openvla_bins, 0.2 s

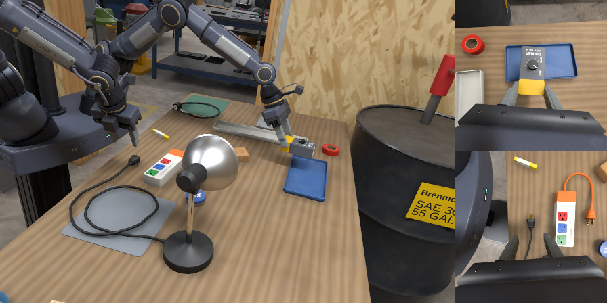R -285 -34 908, -1 63 78, 97 20 -15, 52. L 189 -36 1046, 36 90 26, -43 40 -81, 49. Base. Camera 551, 10 -87 -49

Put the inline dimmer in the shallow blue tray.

128 128 128 128 128 128 121 149 133 127 129 112 119 92 128 128 128
